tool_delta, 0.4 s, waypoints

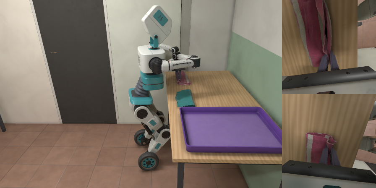R 339 793 1929, 11 99 0, -99 10 6, 9. L 350 792 2148, 11 99 -1, -99 11 6, 10. Base. Camera 813, -2 43 90, 100 5 0

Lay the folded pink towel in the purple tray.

R501498487500501500495 L499498488500500500496 B500500500
